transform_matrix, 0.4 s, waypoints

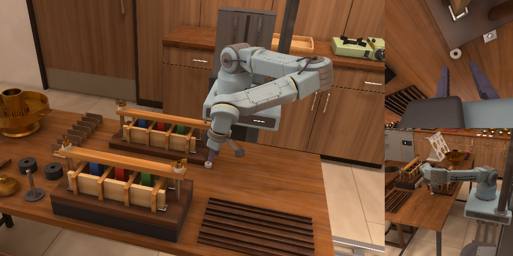R 520 -3 53, -4 -15 -99, -97 25 0, 36. Base. Camera 1417 124 704, -84 -19 -51, -24 97 5
matrix: -0.249 -0.967 -0.043 0.520 -0.956 0.253 -0.150 -0.003 0.156 0.004 -0.988 0.053; gripper: 0.036
base: 0.000 0.000 0.000

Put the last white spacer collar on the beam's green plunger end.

matrix: -0.250 -0.967 -0.043 0.511 -0.956 0.253 -0.149 -0.017 0.155 0.004 -0.988 0.015
